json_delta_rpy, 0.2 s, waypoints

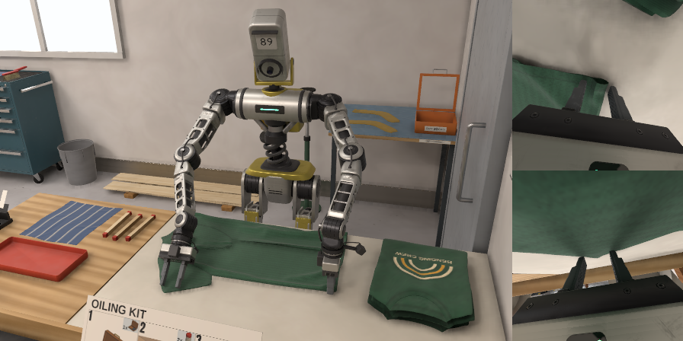R 696 -171 820, 76 4 -65, -5 100 -1, 43. L 567 327 816, 0 0 -100, 100 5 0, 40. Base. Camera 1728 499 1729, -86 -30 -40, -31 95 -4

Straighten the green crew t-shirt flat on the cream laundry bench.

{"right": {"position": {"x": 0.1, "y": 0.4, "z": 1.0}, "rotation": {"roll": 0.4, "pitch": 0.3, "yaw": 0.0}}, "left": {"position": {"x": 0.6, "y": -0.3, "z": 1.1}, "rotation": {"roll": 0.2, "pitch": -0.3, "yaw": -0.3}, "grip": 0.36}, "base": {"forward": -0.7, "left": 0.0, "turn_left": 0.0}}
